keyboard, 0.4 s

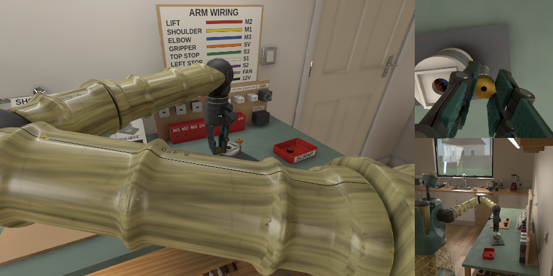R 22 334 571, -2 100 0, -97 -2 -26, 21. Camera 1263, -2 47 88, 100 3 0

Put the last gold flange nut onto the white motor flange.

> d2 f1 w1 q35 l1 z10
